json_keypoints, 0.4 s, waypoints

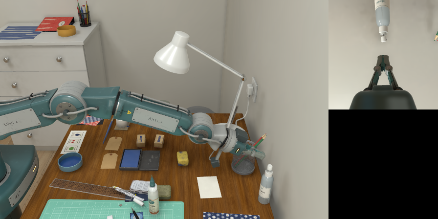R 897 8 192, 89 1 -46, -1 100 0, 0. Base. Camera 677 -728 790, -7 85 -52, 100 6 -3
{"arm": {"points": [790.3, 7.5, 247.2, 896.8, -1.7, 191.8, 896.7, 18.3, 191.8]}, "base": [0.0, 0.0, 0.000]}

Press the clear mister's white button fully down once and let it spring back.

{"arm": {"points": [803.3, 7.4, 236.0, 912.7, -1.9, 186.5, 912.6, 18.2, 186.6]}, "base": [-0.1, 0.1, 0.000]}
